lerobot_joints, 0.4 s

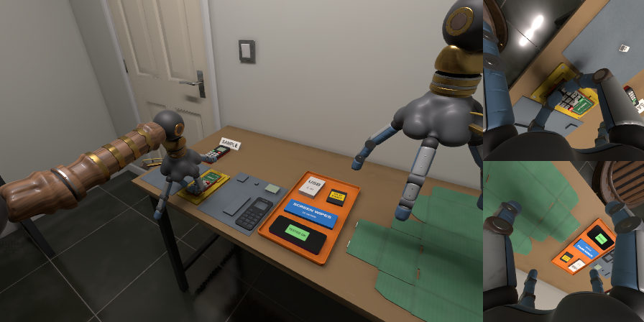R joints 55 76 -109 105 71 -76 -35, 623 -267 1045, 0 0 -100, 0 100 0, 195, tips 0 -110 179, 109 0 179, 0 109 179, -109 0 179. L joints 2 -11 4 105 -8 -81 -92, 502 336 827, 19 17 -97, -8 98 16, 14, tips 0 17 163, 144 0 160, 0 -17 163, -145 0 158. Torso joints 585. Base. Camera 105 -255 1358, 64 55 -53, 63 -78 -5
{"right_j1.pos": 54.6, "right_j2.pos": 76.5, "right_j3.pos": -109.2, "right_j4.pos": 105.3, "right_j5.pos": 71.2, "right_j6.pos": -75.6, "right_j7.pos": -34.6, "right_grip.pos": 100, "right_thumb_x.pos": 0.0, "right_thumb_y.pos": -109.6, "right_thumb_z.pos": 178.9, "right_index_x.pos": 109.4, "right_index_y.pos": 0.0, "right_index_z.pos": 179.0, "right_middle_x.pos": 0.0, "right_middle_y.pos": 109.4, "right_middle_z.pos": 179.0, "right_ring_x.pos": -109.4, "right_ring_y.pos": 0.0, "right_ring_z.pos": 179.0, "left_j1.pos": 2.4, "left_j2.pos": -11.4, "left_j3.pos": 4.3, "left_j4.pos": 105.1, "left_j5.pos": -7.6, "left_j6.pos": -81.3, "left_j7.pos": -92.2, "left_grip.pos": 7, "left_thumb_x.pos": 0.0, "left_thumb_y.pos": 16.8, "left_thumb_z.pos": 162.6, "left_index_x.pos": 143.7, "left_index_y.pos": 0.0, "left_index_z.pos": 159.7, "left_middle_x.pos": 0.4, "left_middle_y.pos": -16.7, "left_middle_z.pos": 162.8, "left_ring_x.pos": -145.0, "left_ring_y.pos": 0.0, "left_ring_z.pos": 158.5, "t1.pos": 584.6, "forward.pos": 0.0, "left.pos": 0.0, "turn_left.pos": 0.0}

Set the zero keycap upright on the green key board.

{"right_j1.pos": 54.6, "right_j2.pos": 76.5, "right_j3.pos": -109.2, "right_j4.pos": 105.3, "right_j5.pos": 71.2, "right_j6.pos": -75.6, "right_j7.pos": -34.6, "right_grip.pos": 100, "right_thumb_x.pos": 0.0, "right_thumb_y.pos": -109.6, "right_thumb_z.pos": 178.9, "right_index_x.pos": 109.4, "right_index_y.pos": 0.0, "right_index_z.pos": 179.0, "right_middle_x.pos": 0.0, "right_middle_y.pos": 109.4, "right_middle_z.pos": 179.0, "right_ring_x.pos": -109.4, "right_ring_y.pos": 0.0, "right_ring_z.pos": 179.0, "left_j1.pos": 6.1, "left_j2.pos": -9.0, "left_j3.pos": 5.1, "left_j4.pos": 105.2, "left_j5.pos": -5.3, "left_j6.pos": -85.2, "left_j7.pos": -77.9, "left_grip.pos": 9, "left_thumb_x.pos": 0.0, "left_thumb_y.pos": 17.8, "left_thumb_z.pos": 162.6, "left_index_x.pos": 146.7, "left_index_y.pos": 0.0, "left_index_z.pos": 156.7, "left_middle_x.pos": 0.4, "left_middle_y.pos": -18.7, "left_middle_z.pos": 162.8, "left_ring_x.pos": -145.6, "left_ring_y.pos": 0.0, "left_ring_z.pos": 157.7, "t1.pos": 584.6, "forward.pos": 0.0, "left.pos": 0.0, "turn_left.pos": 0.0}
